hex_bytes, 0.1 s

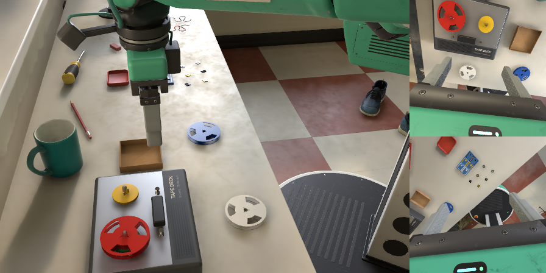R -70 217 1033, 0 100 0, 44 0 90, 110. L -77 350 493, 0 100 0, -18 0 98, 92. Camera 576, 0 62 79, 100 -1 0

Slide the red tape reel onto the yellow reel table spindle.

8008018008008008000008707708CE7F47FF70C29E
